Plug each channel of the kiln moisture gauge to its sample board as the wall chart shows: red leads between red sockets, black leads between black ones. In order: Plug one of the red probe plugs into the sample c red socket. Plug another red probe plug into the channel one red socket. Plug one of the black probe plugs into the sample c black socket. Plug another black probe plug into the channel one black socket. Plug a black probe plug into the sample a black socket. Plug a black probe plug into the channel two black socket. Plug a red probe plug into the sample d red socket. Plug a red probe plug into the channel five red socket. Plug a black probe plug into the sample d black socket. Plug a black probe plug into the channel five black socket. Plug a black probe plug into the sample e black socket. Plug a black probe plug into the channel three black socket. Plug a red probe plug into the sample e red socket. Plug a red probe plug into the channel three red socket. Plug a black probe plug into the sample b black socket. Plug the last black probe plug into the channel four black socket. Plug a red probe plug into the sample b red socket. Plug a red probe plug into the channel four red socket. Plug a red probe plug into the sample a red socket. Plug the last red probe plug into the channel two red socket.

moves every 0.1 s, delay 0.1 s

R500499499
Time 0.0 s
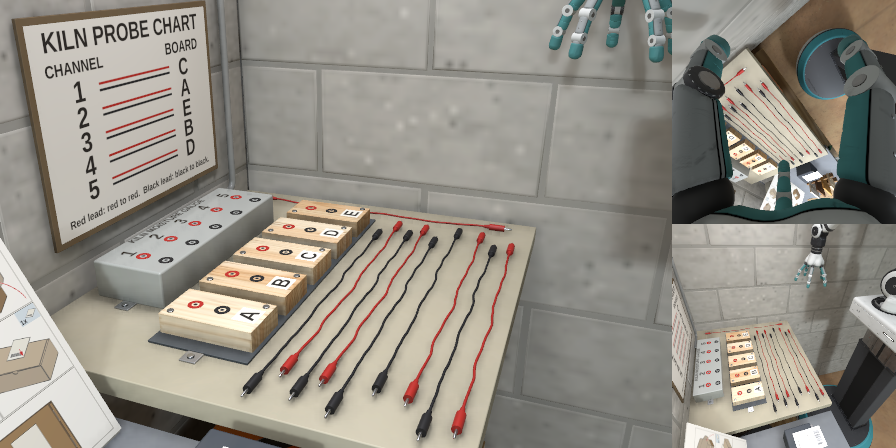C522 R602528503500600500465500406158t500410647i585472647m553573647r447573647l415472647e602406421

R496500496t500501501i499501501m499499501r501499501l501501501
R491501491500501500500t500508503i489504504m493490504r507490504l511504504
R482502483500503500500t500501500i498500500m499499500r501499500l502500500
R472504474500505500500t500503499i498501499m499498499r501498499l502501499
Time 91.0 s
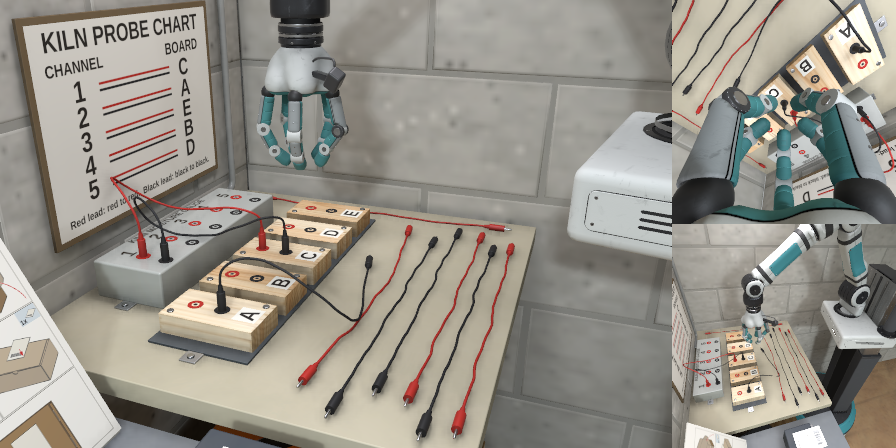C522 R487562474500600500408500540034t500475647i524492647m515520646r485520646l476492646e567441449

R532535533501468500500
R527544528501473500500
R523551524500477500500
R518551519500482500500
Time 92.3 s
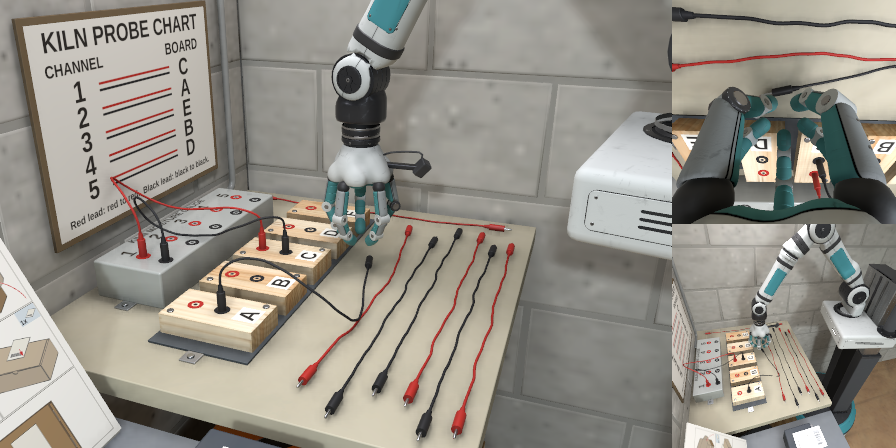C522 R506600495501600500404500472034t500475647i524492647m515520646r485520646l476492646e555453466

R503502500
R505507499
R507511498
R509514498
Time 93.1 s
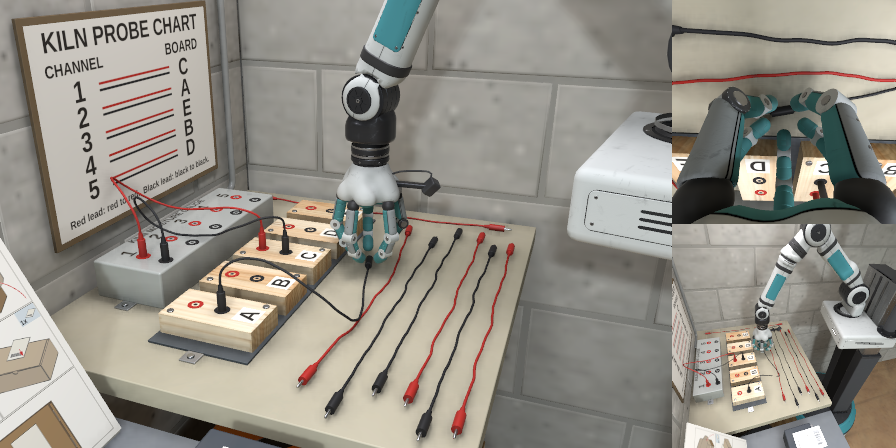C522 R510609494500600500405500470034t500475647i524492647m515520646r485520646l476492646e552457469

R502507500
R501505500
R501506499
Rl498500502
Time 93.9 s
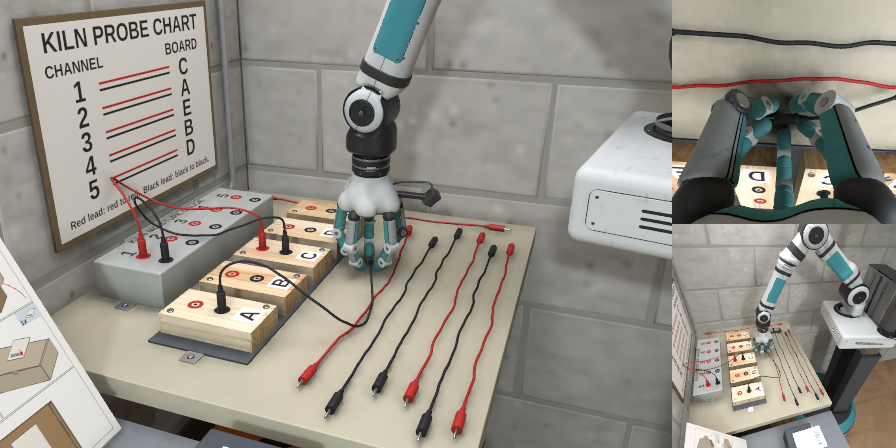C522 R510611494500600504405501470029t500478647i521493647m513518646r487518646l479492645e551458468

R502507498505500499500t500505500i501500500m501500500r503496500l509503501
R502508498504500499500t500504500i501500499m501501499r502497500l505502500
R502509498503500500500t500505500r503496500l506503499
Rt500502500r503496500l507503499
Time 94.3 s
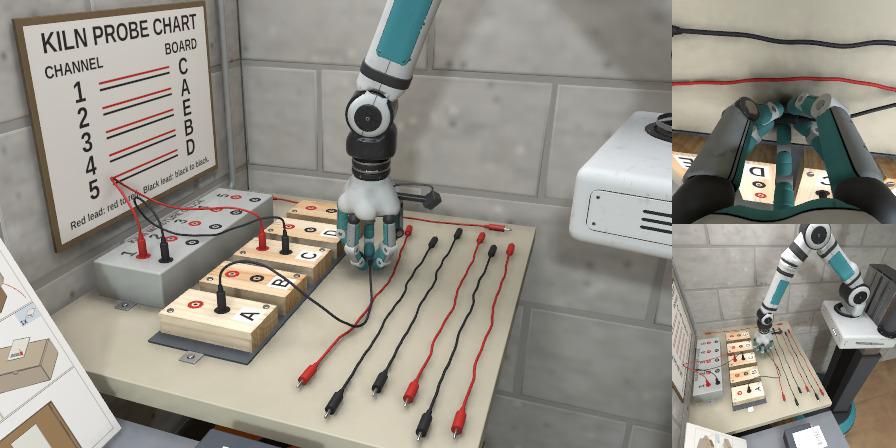C522 R510611494500599511405504471017t500486647i519494647m512516647r491512647l482493648e550458466

Rt500500499r503495499
Rr501499499
Rl507503499
hold
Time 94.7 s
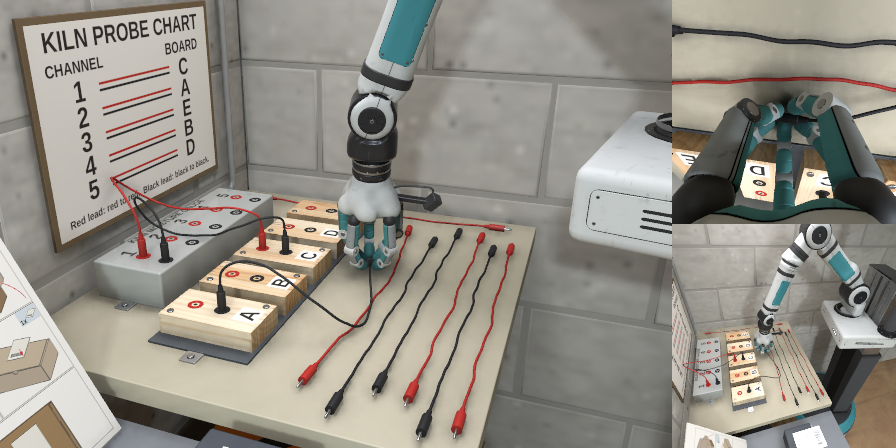C522 R510611494500599514404504471015t500486647i520493646m512516646r493509647l482493648e550458465

R503509498l507504499
Rl508504498
hold
Rl508504498
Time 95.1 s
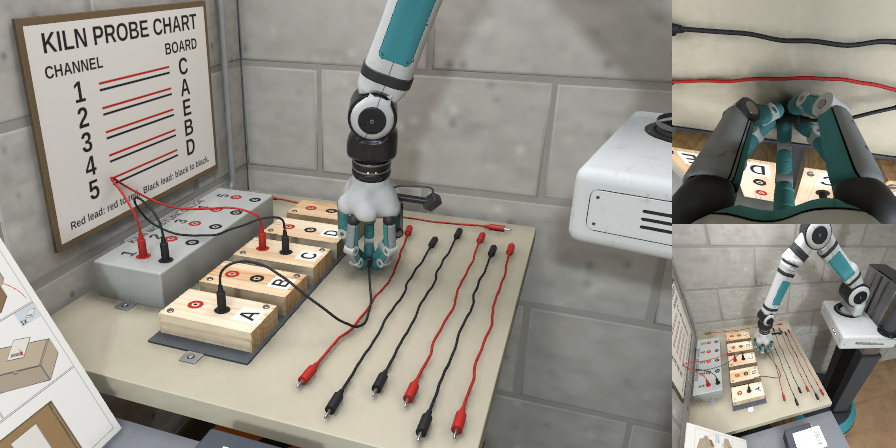C522 R510611495500599514405504470015t500486647i520494647m512517647r493510647l484493648e550458465

hold
hold
Rl508504498
hold
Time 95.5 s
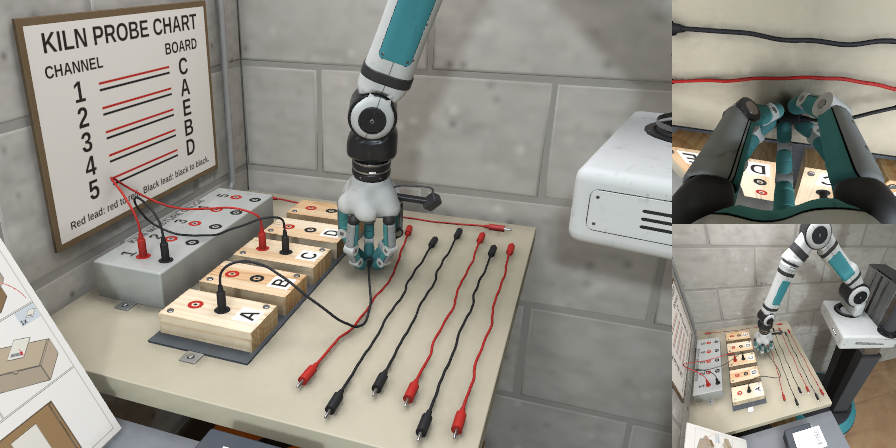C522 R510611495500599514405504471015t500486647i520493647m512517647r493510646l484493649e550458465

Rl509504498
hold
Rl509505498
Ri499500500l511505499
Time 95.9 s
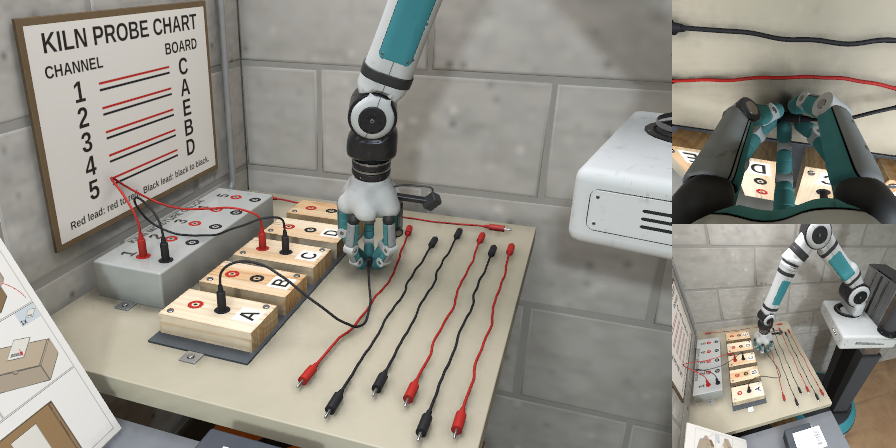C522 R510611495500599515405504471015t500486646i520493647m512517647r493509646l485494649e550458465

Rl511505500
Rt500503498i494502497m497495497r503496497l512506495
Rt500509495i486505492m492488493r508489492l518508485
Rt500514492i479508487m488482488r511484487l526511477
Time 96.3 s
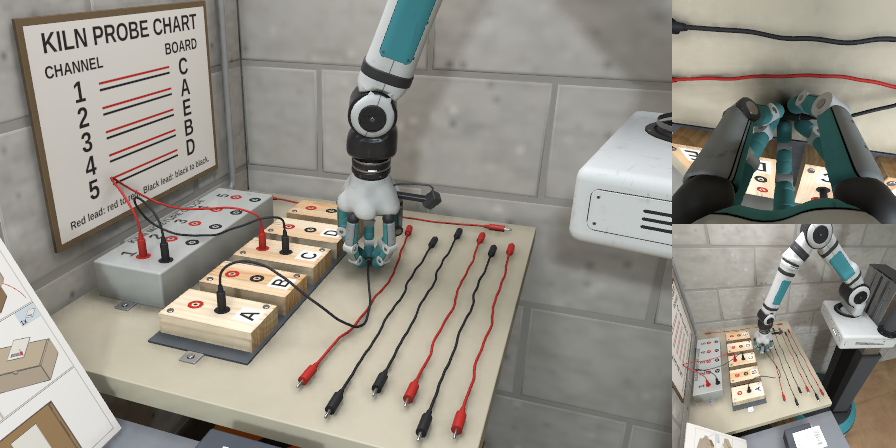C522 R510610495500599515405504471014t500487646i520493647m511517646r494509646l488494653e550457465

Rt500512493i480508487m489482488r510486488l528511477
Rt500507496i487508492m494488492r507489492l522509484
Rt500503499i494506497m498493497r504494497l515506490
Rt500499501i499504500m502498500r501498500l510504494
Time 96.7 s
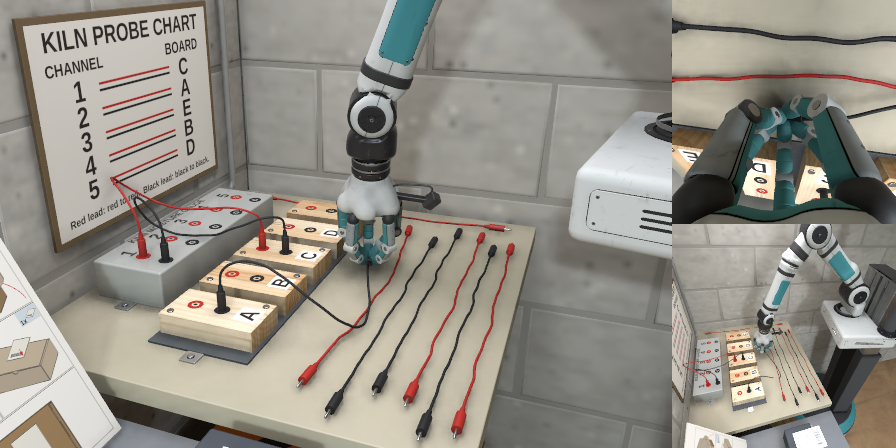C522 R510611495500599514405504470003t500492643i513492644m506512643r497505643l490495648e550457465

hold
hold
R504505497
R504500496i499503499m501498499l508503496
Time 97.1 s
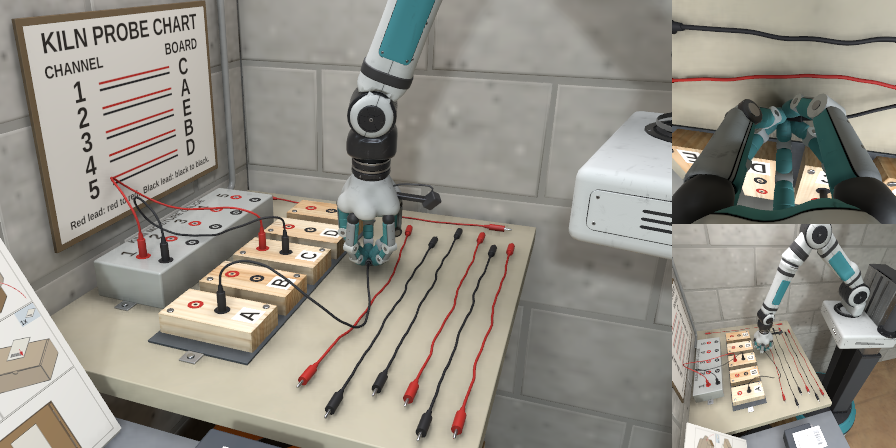C522 R510611495500599514405504470004t500491644i513492644m506513644r496505644l489495648e550457465

R503500497i499501499m500499499r500499499l503501498
Ri500499500m499500500r499500500l500499500
Rt500499500m499500500r499501500l499500500
R502500500t500498500i501499500m500501500r499501500l499500500
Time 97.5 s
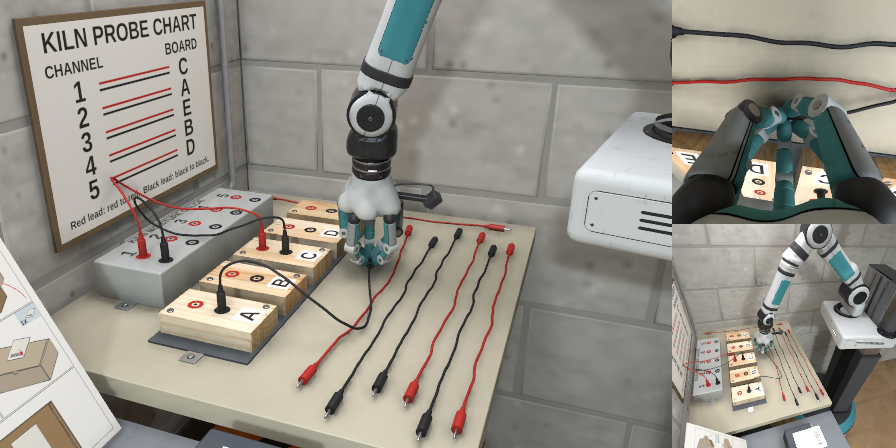C522 R510610494500599513405504470005t500491644i514492645m507515645r496506644l488495648e551457465

Rt500498500r499501500
Rt500496500i503499499m502502499r498503500l498499499
Rt500491501i507499500m505505500r494509501l492498498
Rt500487502i512499501m509508501r491513502l485496497
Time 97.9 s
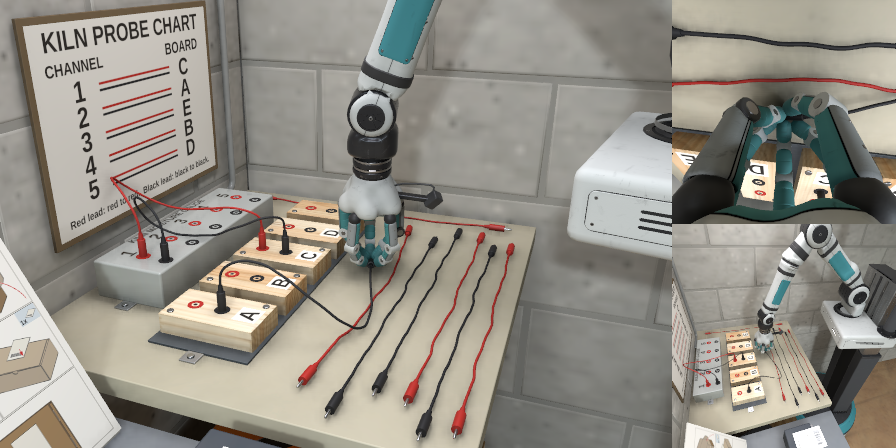C522 R510610494500599512405504470010t500488644i516491644m508516644r495507644l486495648e551457465

Rt500485502i514498502m510511502r490514502l485496498
Rt500488502i511499502m508509502r492511502l490497500
Rm505505501
R501499500i502501501m502501501r497504501
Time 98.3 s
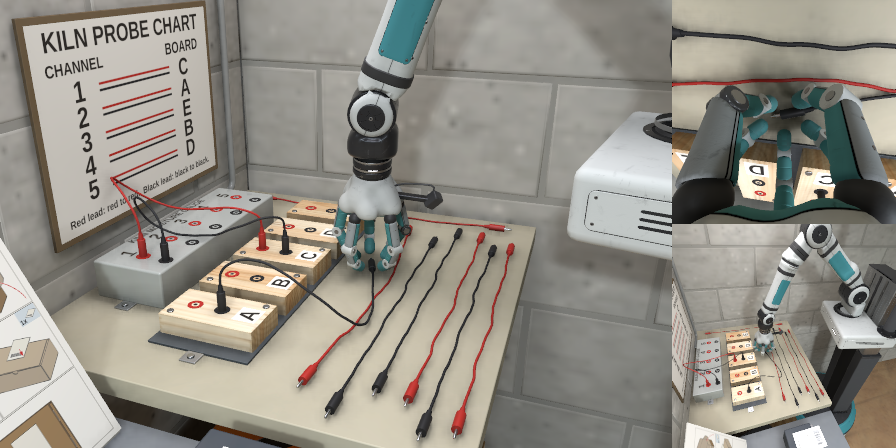C522 R510610494500599512405504470043t500471646i530489646m518527646r484522646l472491646e551457465

R501494500i500501500m500499500
R501488501499500500500i498501500m499498500
R498483502497500500500m498498500
R495481503494500500500t500502500m500499500r501499500l501500500
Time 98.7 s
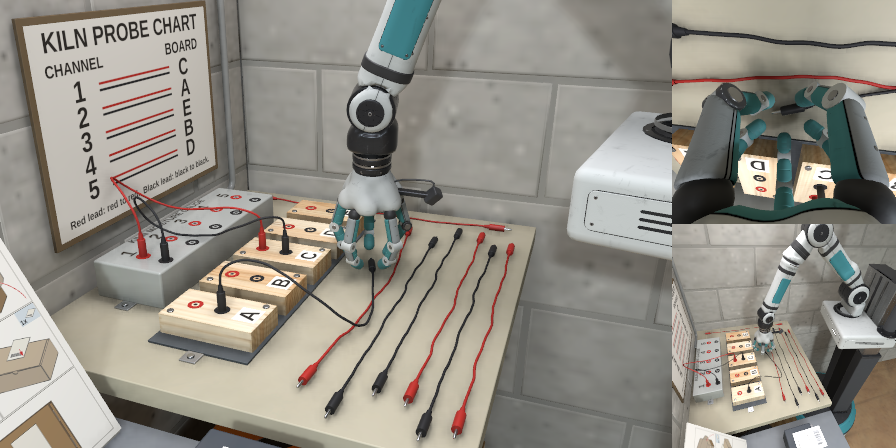C522 R510607494501599511405504470046t500470647i530490647m519526646r482525646l471490646e553454464

R493483504492500500500i497501500m498497500r501498500l502501500
R492486504492500500500t500504498i494502498m497496498r503495498l505502498
R496492502495500500500t500501500i499500500m500499500r500499500l500500501
R500497501t500501500i498500500m499499500r501499500l501500500
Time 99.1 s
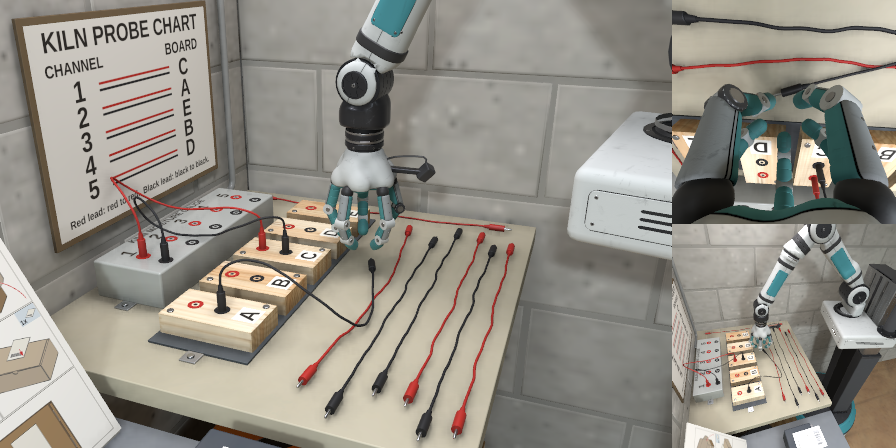C522 R507601495500600502405501470041t500472646i527491646m517524646r484523646l473491646e555453466

Rt500506498i492503497m495493497r505493497l508502497
Rt500500501i500500501m500500501r500500501l500500501
Rt500501501i499500501m499499501r500500501l501501501
Rt500500501i499500500m500500501r501500500l500501500
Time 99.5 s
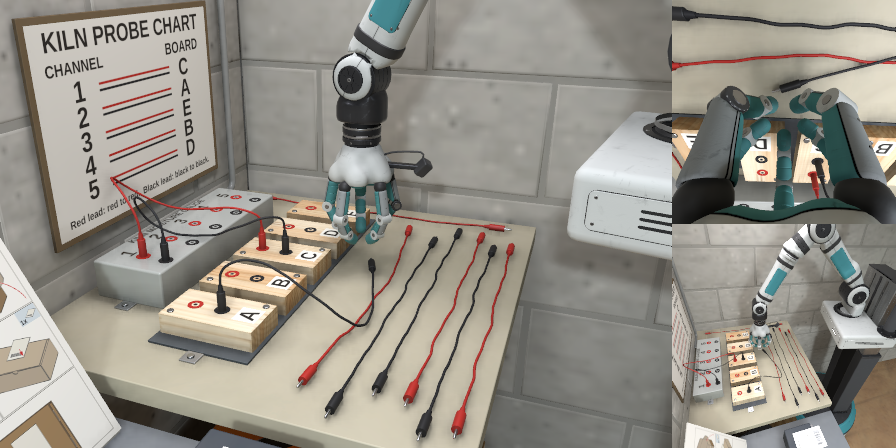C522 R507600495501600500405501470032t500476645i522493645m514520645r486518645l477492645e556453466

Rt500508496i489504495m493491495r507491495l511504495
Rt500501500i500501500m500501500r500501500l500499500
Rt500498501i503499502m501502502r498503502l498499502
hold
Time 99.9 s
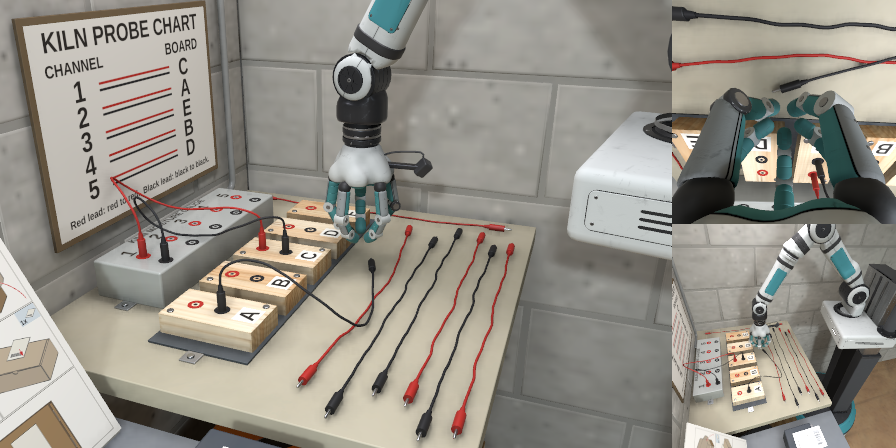C522 R507600495501600500405501470024t500479644i518494644m512517644r489516644l481494644e556453466

Rm501501501
hold
R501500500
R503504498
R506508495500499500500
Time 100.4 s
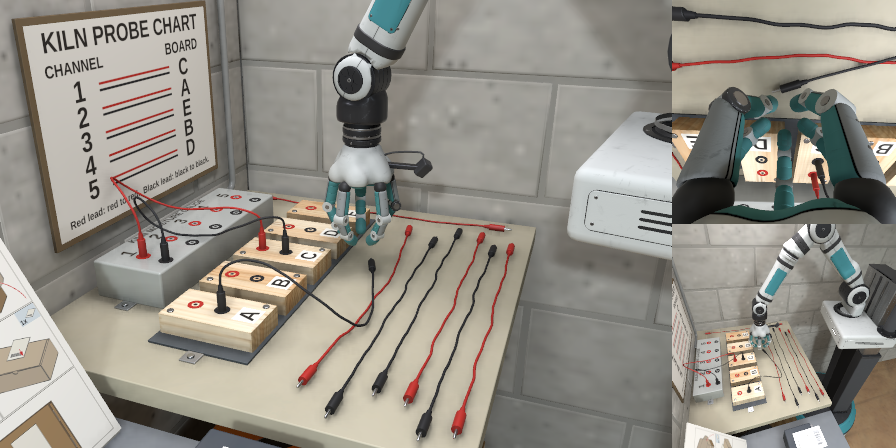C522 R507601495500600500405501470034t500475646i523492647m514520646r486520646l477492646e555453466

R508512493
R509515492500499501500
R509515493
R507514494500499500500
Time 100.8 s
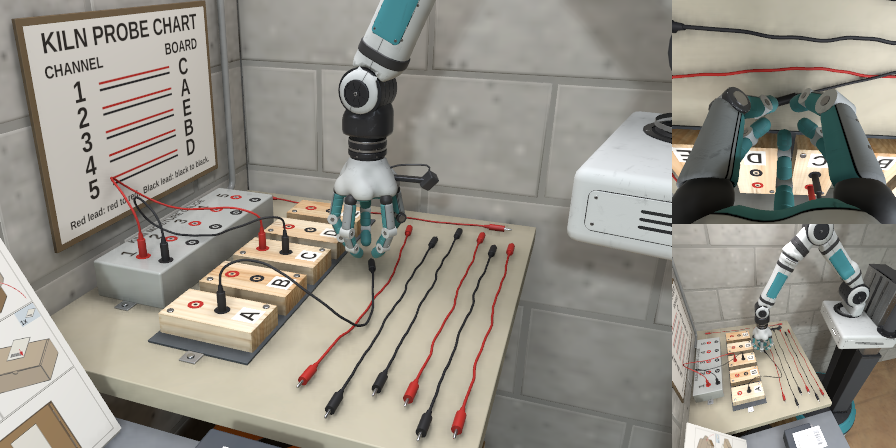C522 R510607492500600500405500469034t500475646i523492647m514520646r486520646l477492646e553456467

R504511497
R502509499
R502507500
R502507499
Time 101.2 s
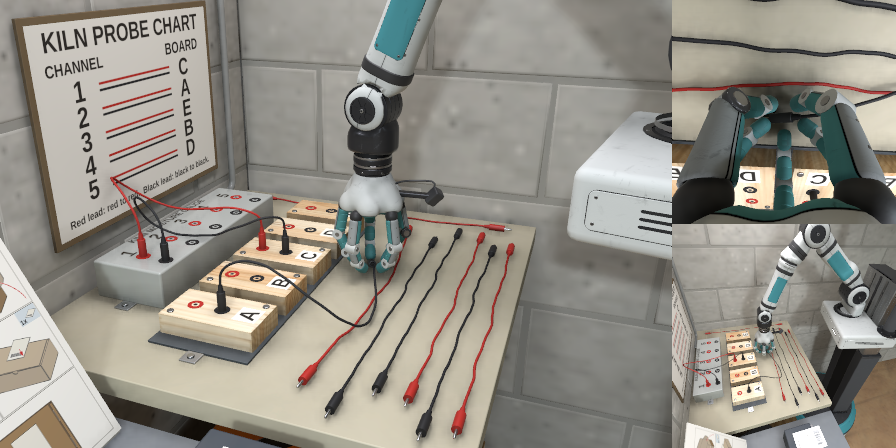C522 R511611491500600501405500468034t500475646i523492647m514520646r486520646l478492645e551458468

Rl498500502
Rt500501500i498501500m499499500r500499500l497500503
R503506497501500499500t500505500i495502500m497496500r502496500l500501503
R503507497503500500500t500508500i492503500m495493500r505493500l504502502
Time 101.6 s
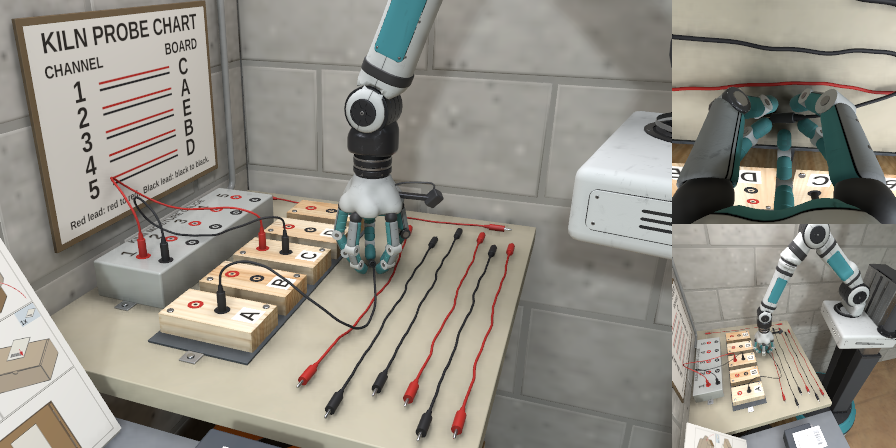C522 R511611491500600502405501468033t500476646i523493647m514520646r486520646l479492644e551458467

R503507497503500500500t500510500i495502500m494491500r506491500l504502503
R503507497503500499500t500505500i500500499m497496500r503496500l495499502
R503508497504500499500t500504500m500499499r503496499
R502509498504500500500t500503498i491502496m496494496r503496496l504502498
